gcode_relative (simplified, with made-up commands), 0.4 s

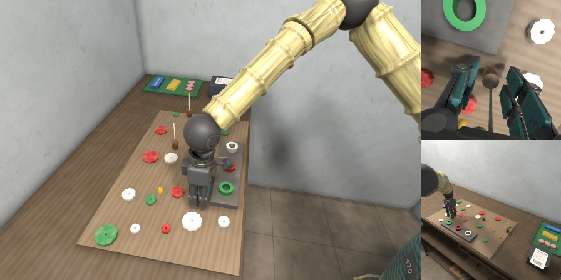R 698 -1 54, 0 0 -100, -28 96 0, 40. Camera 519 374 607, 30 -71 -64, -90 -43 5

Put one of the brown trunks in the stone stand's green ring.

G91 G1 X0.2 Y-0.1 Z0.4 A0.5 B0.1 C0.0 S16.4
